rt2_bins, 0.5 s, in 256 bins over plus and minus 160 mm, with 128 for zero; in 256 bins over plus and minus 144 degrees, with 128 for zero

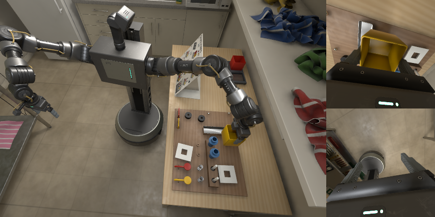R 511 -302 153, 0 0 -100, 0 -100 0, 110. L 377 759 134, 1 0 -100, 98 19 1, 90. Base. Camera 827 438 949, -54 -11 -84, -23 97 2

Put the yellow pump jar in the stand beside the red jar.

0 128 128 128 128 128 128 0 47 140 129 128 128 114 68 128 128 128
